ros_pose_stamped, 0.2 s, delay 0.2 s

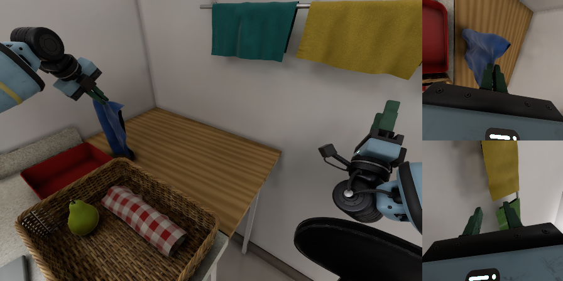R 604 -301 1205, 72 -32 61, -55 26 79, 45. L 678 464 1151, 53 -9 -85, 77 -37 52, 4. Base. Head 10 35. Camera 168 15 1392, 81 14 -57, 17 -99 0
right_pose: {position: {x: 0.6037, y: -0.3010, z: 1.2047}, orientation: {x: 0.368, y: 0.241, z: 0.484, w: 0.757}}
right_gripper: {position: 0.0448}
left_pose: {position: {x: 0.6776, y: 0.4643, z: 1.1513}, orientation: {x: 0.803, y: 0.527, z: 0.204, w: 0.188}}
left_gripper: {position: 0.0040}
base: {forward: 0.0000, left: 0.0000, turn_left: 0.000}
head: {pan: 0.173, tilt: 0.610}

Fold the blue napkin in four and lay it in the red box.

right_pose: {position: {x: 0.6036, y: -0.3007, z: 1.2050}, orientation: {x: 0.368, y: 0.241, z: 0.484, w: 0.757}}
left_pose: {position: {x: 0.6610, y: 0.4793, z: 1.1324}, orientation: {x: 0.806, y: 0.531, z: 0.186, w: 0.184}}
left_gripper: {position: 0.0018}
head: {pan: 0.172, tilt: 0.607}
